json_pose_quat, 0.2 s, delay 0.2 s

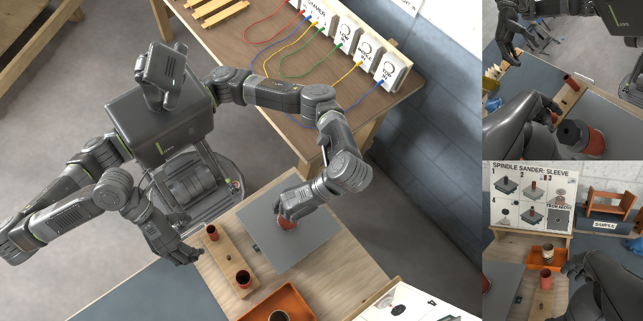R 455 -123 253, 12 48 -87, 97 -24 0, 74, tips 15 2 125, 21 91 126, 4 91 126, -13 92 121, -28 93 108. L 525 128 201, 0 -1 -100, 35 94 -1, 47, tips 15 -4 124, 15 -89 126, 6 -43 74, -10 -41 66, -21 -39 60. Base. Camera 717 -112 1099, -38 21 -90, 57 82 -5
{"right": {"position": [0.455, -0.123, 0.253], "rotation": [0.158, -0.760, -0.597, -0.204], "gripper": 0.074, "thumb": [0.015, 0.002, 0.125], "index": [0.021, 0.091, 0.126], "middle": [0.004, 0.091, 0.126], "ring": [-0.013, 0.092, 0.121], "little": [-0.028, 0.093, 0.108]}, "left": {"position": [0.525, 0.128, 0.201], "rotation": [0.000, -0.176, -0.984, 0.003], "gripper": 0.047, "thumb": [0.015, -0.004, 0.124], "index": [0.015, -0.089, 0.126], "middle": [0.006, -0.043, 0.074], "ring": [-0.010, -0.041, 0.066], "little": [-0.021, -0.039, 0.060]}, "base": [0.000, 0.000, 0.000]}

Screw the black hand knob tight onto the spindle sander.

{"right": {"position": [0.455, -0.124, 0.253]}, "left": {"position": [0.513, 0.140, 0.242], "rotation": [-0.001, -0.159, -0.987, 0.028], "index": [0.015, -0.090, 0.126], "ring": [-0.010, -0.040, 0.066], "little": [-0.021, -0.039, 0.059]}}
